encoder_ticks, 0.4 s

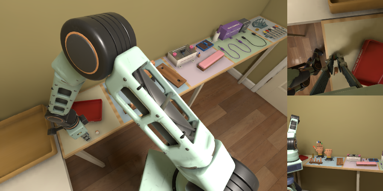R joints -62 51 22 102 -32 33 -41, 120 489 24, -1 0 -100, 57 82 0, 14. Torso joints 365. Base. Camera -12 154 728, 53 14 -84, 26 -96 0
1339,2633,2302,3203,1686,2428,1577,14,365,0,0,2048

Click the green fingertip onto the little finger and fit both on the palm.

1328,2560,2285,3219,1769,2461,1658,0,366,0,0,2048
